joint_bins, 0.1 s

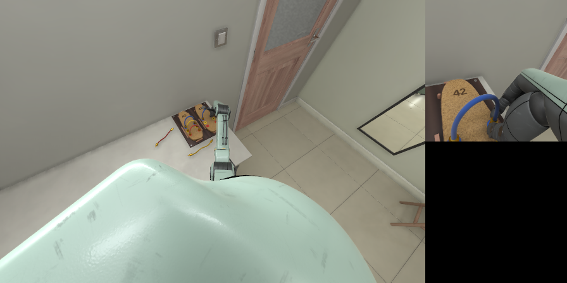R joints -41 26 73 9 -55 19, 574 512 870, -12 35 -93, 90 44 5, 0, tips 17 43 147, 22 69 150, 8 55 76, -14 52 67. Torso joints 690. Base. Head 43 60. Camera 77 44 1653, 37 34 -87, 68 -74 0

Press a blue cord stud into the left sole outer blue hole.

128 128 127 128 128 128 0 128 128 128 128 128 128 128 128 128 128 128 128 128 128 128 128 128 128
